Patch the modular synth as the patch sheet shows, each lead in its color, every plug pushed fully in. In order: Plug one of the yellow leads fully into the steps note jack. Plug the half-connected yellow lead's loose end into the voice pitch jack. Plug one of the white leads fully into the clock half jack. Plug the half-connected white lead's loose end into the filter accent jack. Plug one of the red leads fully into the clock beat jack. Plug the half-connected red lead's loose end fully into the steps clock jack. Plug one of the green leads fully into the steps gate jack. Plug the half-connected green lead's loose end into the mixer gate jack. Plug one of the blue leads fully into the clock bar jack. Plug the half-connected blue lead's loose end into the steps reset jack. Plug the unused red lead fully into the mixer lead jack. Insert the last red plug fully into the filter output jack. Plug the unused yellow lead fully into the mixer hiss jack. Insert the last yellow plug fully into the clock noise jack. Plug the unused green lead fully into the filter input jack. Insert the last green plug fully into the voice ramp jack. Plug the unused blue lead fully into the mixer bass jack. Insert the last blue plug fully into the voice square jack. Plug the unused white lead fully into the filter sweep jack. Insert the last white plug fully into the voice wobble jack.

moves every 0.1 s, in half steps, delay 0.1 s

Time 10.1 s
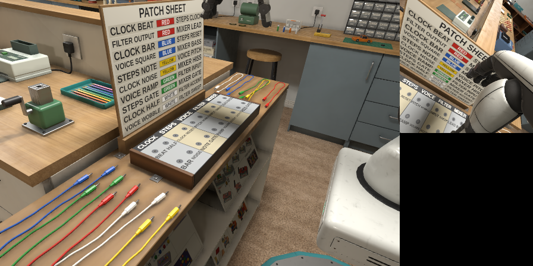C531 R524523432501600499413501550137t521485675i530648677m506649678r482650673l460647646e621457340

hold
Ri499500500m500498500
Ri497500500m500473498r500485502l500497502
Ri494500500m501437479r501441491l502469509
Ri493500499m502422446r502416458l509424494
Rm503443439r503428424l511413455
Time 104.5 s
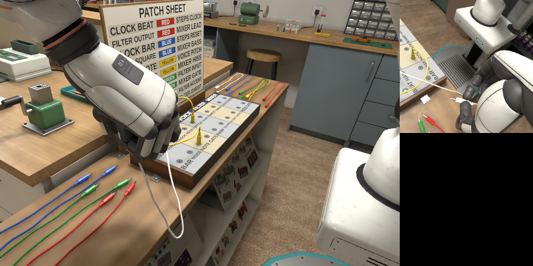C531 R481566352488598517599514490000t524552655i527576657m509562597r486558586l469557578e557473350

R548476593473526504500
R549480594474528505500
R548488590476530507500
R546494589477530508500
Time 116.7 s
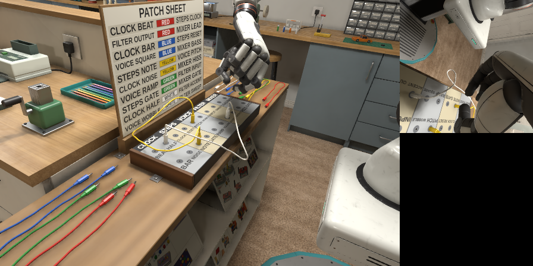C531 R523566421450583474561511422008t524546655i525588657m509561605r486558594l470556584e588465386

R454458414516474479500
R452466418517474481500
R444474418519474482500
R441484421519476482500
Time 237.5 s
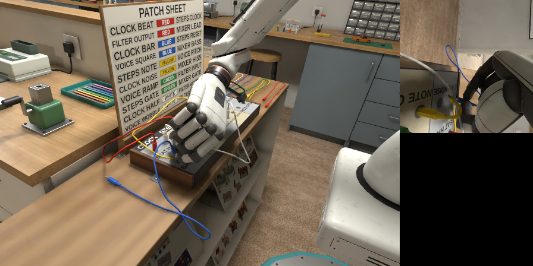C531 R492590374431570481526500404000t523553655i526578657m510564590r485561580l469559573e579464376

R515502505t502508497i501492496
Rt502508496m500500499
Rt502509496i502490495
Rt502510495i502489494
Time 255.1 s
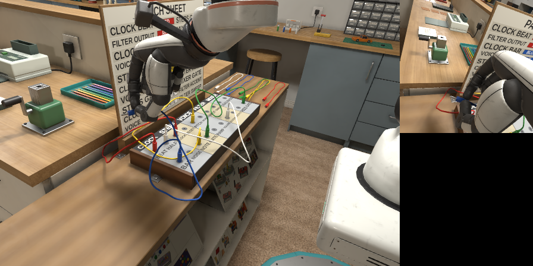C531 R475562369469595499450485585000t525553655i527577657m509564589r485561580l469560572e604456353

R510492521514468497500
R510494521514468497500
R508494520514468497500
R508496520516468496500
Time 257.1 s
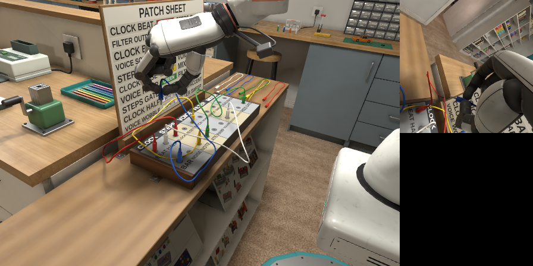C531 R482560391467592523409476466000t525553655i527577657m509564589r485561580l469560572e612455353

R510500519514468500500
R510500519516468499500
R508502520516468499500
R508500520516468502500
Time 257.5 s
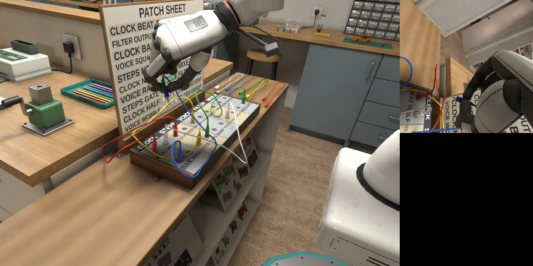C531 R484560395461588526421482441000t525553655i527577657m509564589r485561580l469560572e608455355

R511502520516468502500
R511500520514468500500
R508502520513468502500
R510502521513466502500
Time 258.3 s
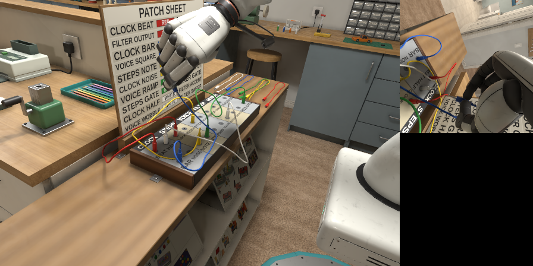C531 R487560403445581520462497408000t525553655i527577657m509564589r485561580l469560572e599457363

R510500521513466504500
R508500520510466504500
R508500520511466503500
R508502520511468503500
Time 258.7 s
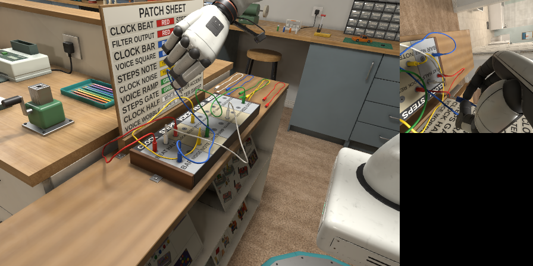C531 R488561408437577510491506401000t525553655i527577657m509564589r485561580l469560572e593459371

R507508519508470503500
R504518516504472501500
R503532511501480499500
R501544507497490494500
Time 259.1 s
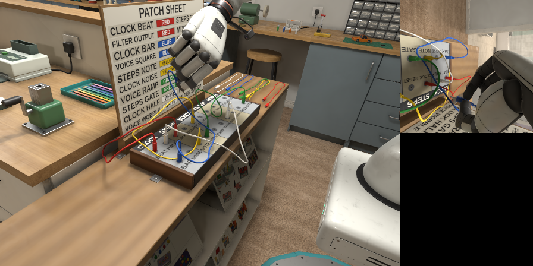C531 R489562411434575501512511401000t525553655i527577657m509564589r485561580l469560572e589461376

R501550504493496493500t500507496i501493496m500500499r500500499
R500550503493498493500t500504498i500495498
R500550500493500493500i500496498
R500550500493500493500m500500501
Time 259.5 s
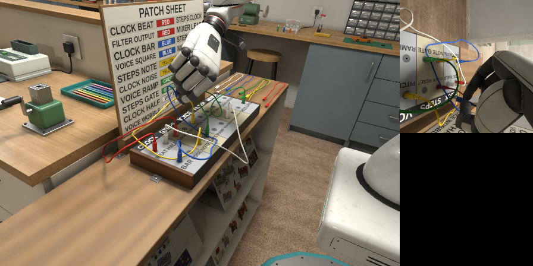C531 R489573412437578494518506402000t525553655i526577657m509564589r485561579l469560572e582466383

R500546500494500494500r500500501l500499501
R500540500494502494500
R501526499i501495497
R503510500
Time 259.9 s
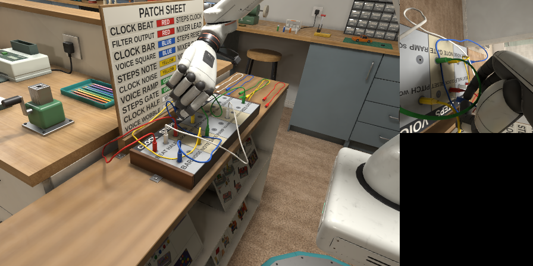C531 R489584412442580490518500402000t525553655i526577657m509564589r486561580l468559573e576470389

Rl501500500
Ri501495498
Rm500500501
hold
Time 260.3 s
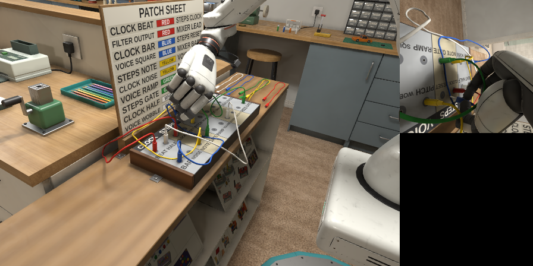C531 R489586412442581490517500402000t525553655i526577657m509564589r486561580l469559573e575471390

R501502499500500503500
R501508499498500507500
R501512499498500510500
R501512499498498510500
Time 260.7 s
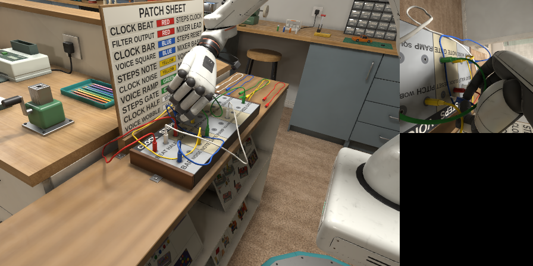C531 R489587412440579489517500402000t525553655i526577657m509564590r486561580l469559573e575471390

R500510500498500507500
R501510501
R503508500
hold
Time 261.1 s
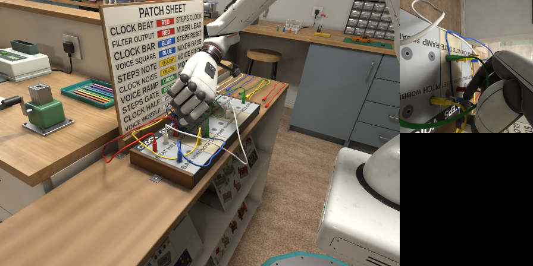C531 R489589412436576488517500402000t525553655i526577657m509564590r486561580l469559573e575472392

Rt500505498
Rt500506498i501494497
Rt500507497i501493496m500500499r500500499
R504498499t501508496i502492495
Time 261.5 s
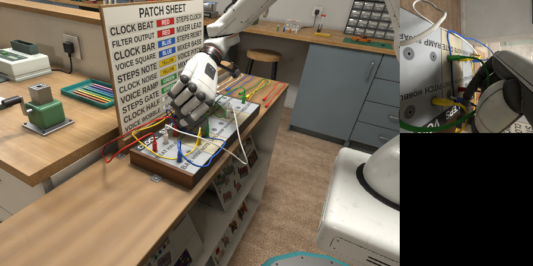C531 R489590412436576489517500402000t524553655i526577657m509564590r486561580l469559573e575472392

R507496499t501509496i502491495
R508496500t501508497i501492496l500501499
R508496500t500505498i500495498
R508498500l501500500
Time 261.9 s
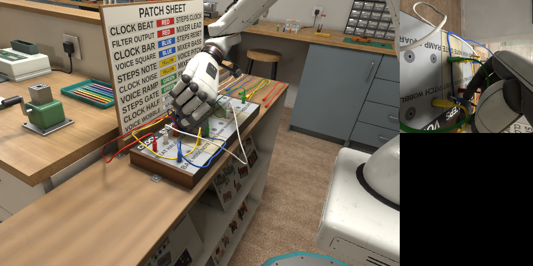C531 R490589412436576489517500402000t524553655i526577657m509564589r486561580l468559572e575472392

R508500500i501495497
R507502499m500500501r500500501
R506504500
R507502502500500503500
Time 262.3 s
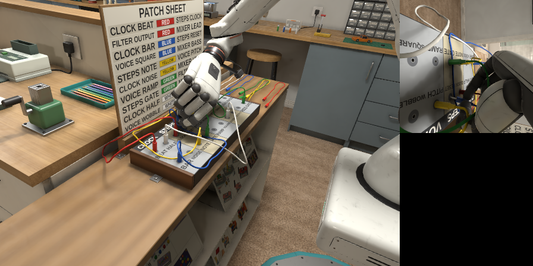C531 R491590412436576488517500402000t524553655i526577657m509564590r486561580l469559572e576472392

R510500502500500506500i501494497
R514500500498500507500t501506497i501493497
R516500502498500507500t501507497i501492496m500500499r499500499
R516502502498500507500t502508496i502491495
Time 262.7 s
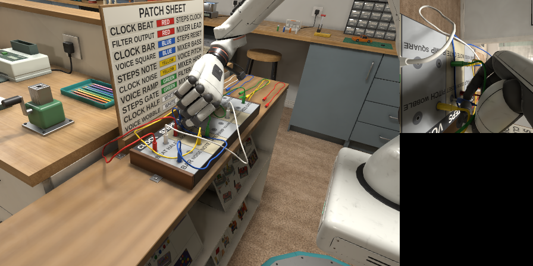C531 R493590412433574488518500402000t523553655i526578658m509564590r486561580l469559573e577472392

R514504503498500507500t502509496
R510504502500500506500t502510495i502490494r500501499
hold
hold
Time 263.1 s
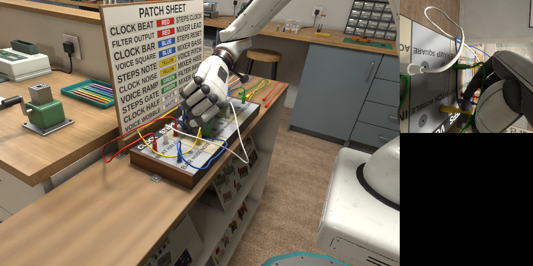C531 R495590413430571487518500402000t523553655i526578658m509564589r485561580l469559572e578472393

hold
R503500500
hold
hold
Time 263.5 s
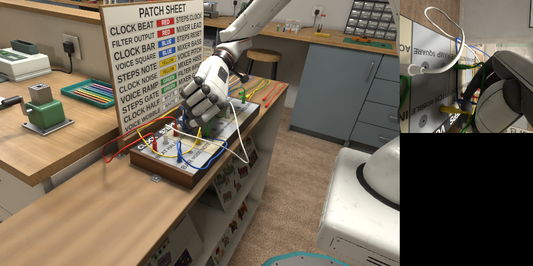C531 R495590413431571487518500402000t523553655i526578658m509564589r486561580l469559572e578472393

hold
R501502501t503512494i503488493
R501504504t504517491i504483489m500500501
R501508504t504518491i504482489
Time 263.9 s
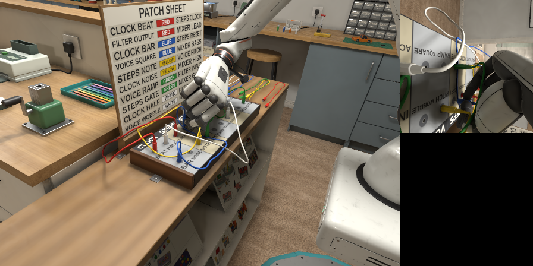C531 R495590413430571487518500402000t523553655i526578658m509564589r486561580l469559572e578472394

R501512501m499500500
R501514499m500500499
R501514499
R501516501
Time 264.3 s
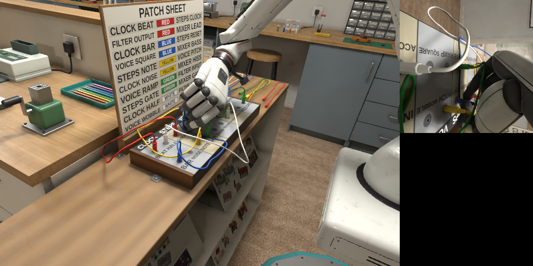C531 R495592413430571487518500402000t523553655i526578658m509564589r486561580l469559572e577473395

R501518501
R500516500
hold
hold
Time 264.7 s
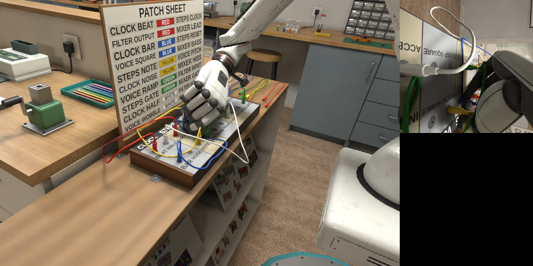C531 R495593413431571487518500402000t522554655i526578658m509564589r486561580l469559572e577473395

hold
R500510500
R500514500
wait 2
R499506501t504516492i503483490m500500501r500500501l500500501
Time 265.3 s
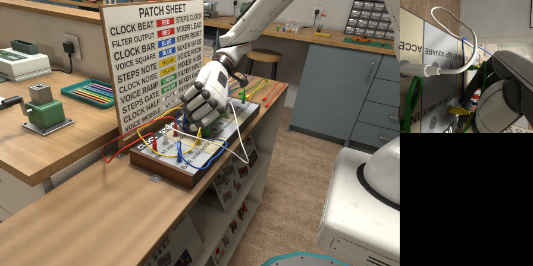C531 R495594413431571487518500402000t522554655i526578658m509564589r486561580l469559572e577473395

R499500501t503507496i502493494m500501505r500500504l501498503
R500500500t502496500i499504498m500499508r500497507l501499506
Rt500491501i492510499m499497512r500496511l501498507
Rt501491501i496511500m499498511r500497509
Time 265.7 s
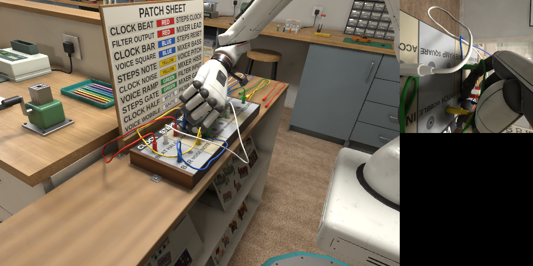C531 R495593413432572487517499402000t523553654i529579657m509564593r486560583l469557575e577473395

Rt500492500i496509500m499500508r500499507
Rt501495499m500500503l500500502
Rm500500502l500500502
Rl500500502
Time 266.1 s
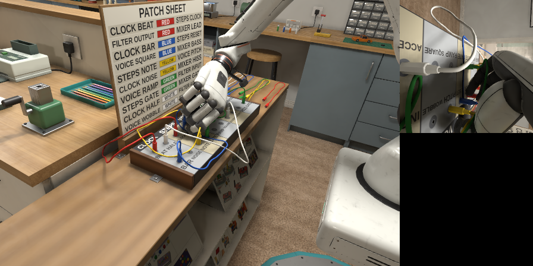C531 R495594413431571487518500402011t524544655i525590656m509562605r486557593l469557581e577473395

Rt500502500i499501500l501499503
Rt500507499i500497499m500500499r500500499l501499501
Rt500510497i501493497m500500496r500500496l501500498
Rt501513496i502489495m500499495l501501496
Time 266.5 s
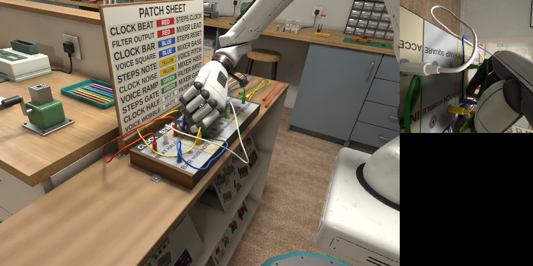C531 R495594413431571487518500402006t525548653i525589656m509561604r486557593l470556583e577473395

Ri502490496m500500495r500500496
Rt501505499i501495499m500500495r500500496l501501497
R500500497t500502500i500499501m500500495r500500496l501501497
R506492497t499498501i499502502m500500496r500501496l500501497
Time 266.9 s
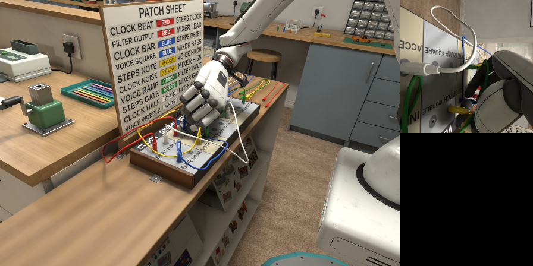C531 R495593414430571487518500402000t525554652i526582653m509561598r486557588l470557579e577473395

R516480499501502501500t499497502i499504503m500500496r500501496l500501497
R521462502504504504500m500502500r500502498l500500499
R520444500506504506500i500502501m500501504r500500502l501499503
R518432499510504507500t501495501m500500509r500499505l500498505
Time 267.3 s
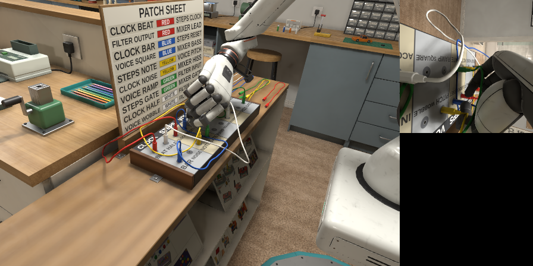C531 R498586414428569491515503401002t524551654i525586656m509562596r486559585l470558577e582468390

R517420500514504509500t501494500i500502500m500501506
R513424502504500504500m500502505r500500503
R507440502486492491500t500498500m500500503r500500503l500500502
R503462506482492487500m500500503l501500502
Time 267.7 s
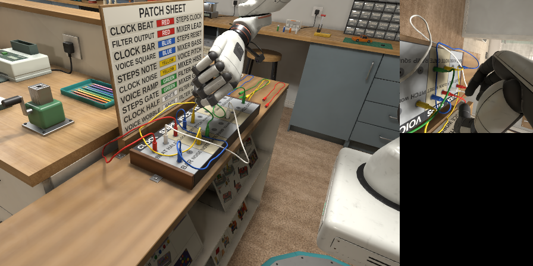C531 R501570414428569492516505401009t525546654i525588657m509563603r486558590l469556581e589463382

R499486504490494493500m500499502r500500503l501500502
Rr500500503l501500502
R501502499
Rl500499502
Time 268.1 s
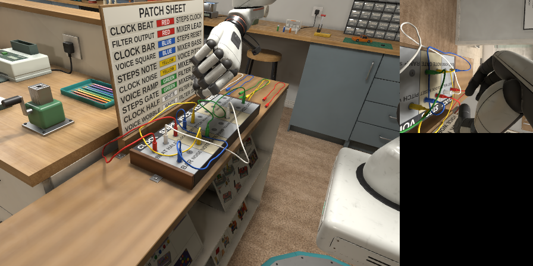C531 R501568414430571487518500402008t525546654i525588657m509562605r486557593l470556583e588464384

hold
B500499500
B500493500
B499482500
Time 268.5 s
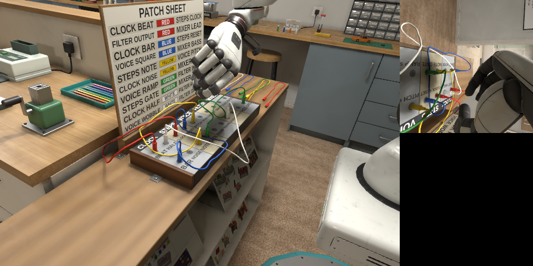C531 R501568415430571487518500402008t525546654i525588657m509562605r486557594l470555585e588464385

B499469500
B498458500
B498449500
B498442500
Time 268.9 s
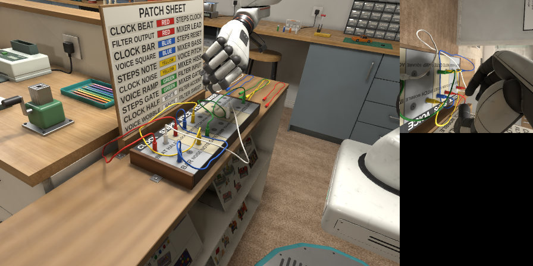C531 R509568427430571487518500402008t525546654i525588657m509562605r486557594l470555585e594464395

B498438501
B498439501
B497441500
B498446500
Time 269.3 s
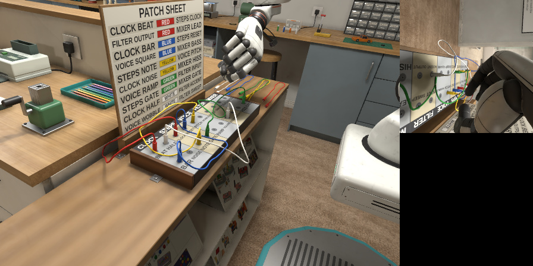C531 R523568450430571487518500402008t525546654i525588657m509562605r486557594l470555585e608464418

B498453500
B499464500
B499475500
R499498496 B499488500
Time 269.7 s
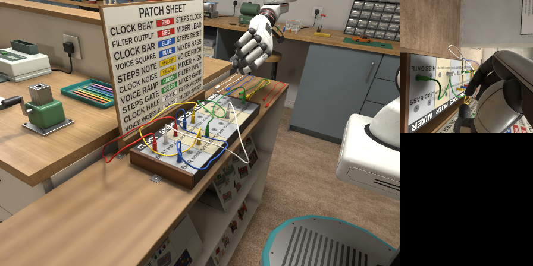C531 R534568466430570486518499402008t525546654i525588657m509562605r486557594l470555585e619464435

hold
hold
hold
hold
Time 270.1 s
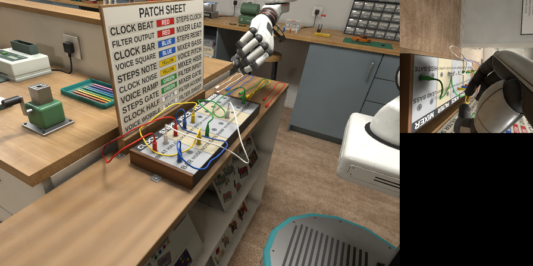C531 R534568467430571487518500402008t525546654i525588657m509562605r486557594l470555585e621464438

R507500502499508496500
R511500503495516491500
R518502505492522486500
R520502509490526484500
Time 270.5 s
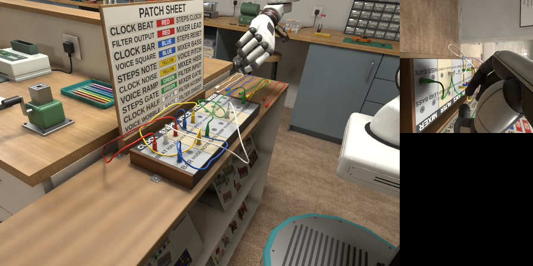C531 R536569468434575491508495400008t525546654i525588657m509562605r486557594l470555585e623463436

R522502509489528483500
R522504509489530483500
R522504509489530483500
R521502510490528484500
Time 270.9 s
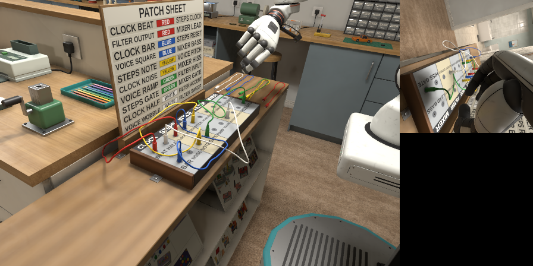C531 R541570471442582498487488402008t525546654i525588657m509562605r486557594l470555585e625462434

R521504510490528484500
R521504510488530484500
R521504510488530484500
R521504510489530486500
